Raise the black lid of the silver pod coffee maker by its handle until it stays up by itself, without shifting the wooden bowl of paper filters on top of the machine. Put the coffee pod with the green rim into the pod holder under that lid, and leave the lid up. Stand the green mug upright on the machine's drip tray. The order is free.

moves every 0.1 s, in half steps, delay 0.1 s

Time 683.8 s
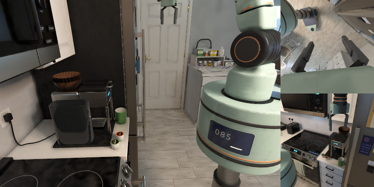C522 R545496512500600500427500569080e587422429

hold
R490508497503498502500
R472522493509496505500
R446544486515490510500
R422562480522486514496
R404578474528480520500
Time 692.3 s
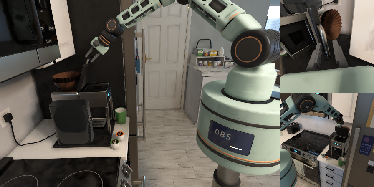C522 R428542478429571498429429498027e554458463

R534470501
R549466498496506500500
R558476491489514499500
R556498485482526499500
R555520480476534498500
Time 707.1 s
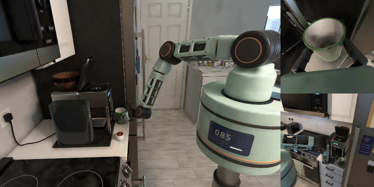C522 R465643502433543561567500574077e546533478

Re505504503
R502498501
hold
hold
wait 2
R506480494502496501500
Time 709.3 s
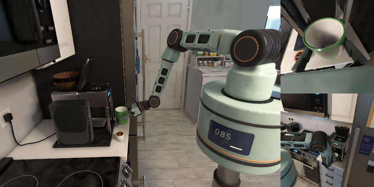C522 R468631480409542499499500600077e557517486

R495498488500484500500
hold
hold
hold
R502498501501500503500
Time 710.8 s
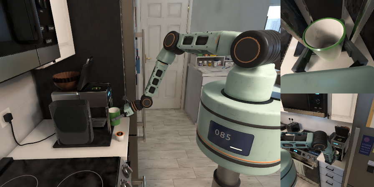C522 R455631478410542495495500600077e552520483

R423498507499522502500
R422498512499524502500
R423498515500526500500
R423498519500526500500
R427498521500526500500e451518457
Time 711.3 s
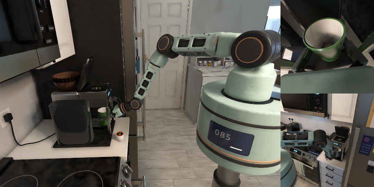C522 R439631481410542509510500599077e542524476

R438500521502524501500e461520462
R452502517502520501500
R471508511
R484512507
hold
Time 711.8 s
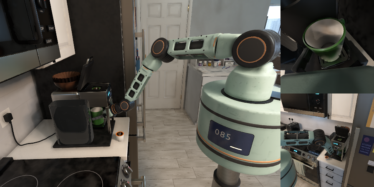C522 R428632484412542522524500597077e534528469

hold
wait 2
R500500500500500500510
hold
R508500498
R522500494
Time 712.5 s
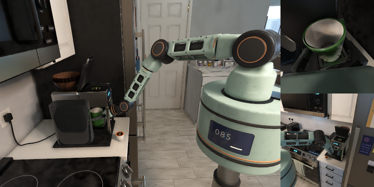C522 R428633484412542522524500597078e534529468

R537500491500498500500
R548498488500494500500
R559496485500488500500
R572494481500478500500
R584492480500474500500
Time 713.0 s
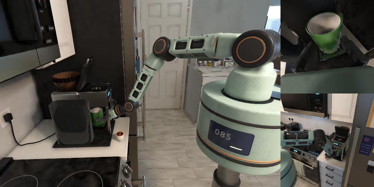C522 R436633482411542519521500598080e536527471

R593490481500474500500e563472551
R598490481500478500500
R598490484
R591490484
R580492487500502500500
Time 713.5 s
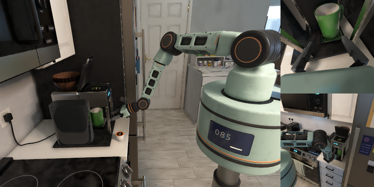C522 R456631478410542506506500600080e549520482

R559494489
hold
hold
hold
hold
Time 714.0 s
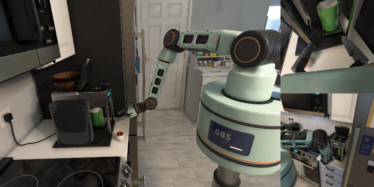C522 R463630477410542507508500600080e552517483

hold
hold
hold
hold
hold
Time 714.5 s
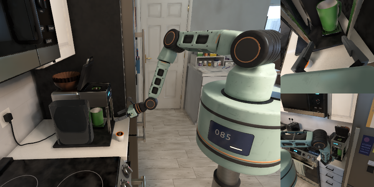C522 R463631477410542507508499600080e552517483

hold
hold
hold
hold
hold
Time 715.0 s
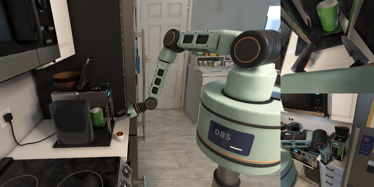C522 R463631477410542507508499600080e552517483

done
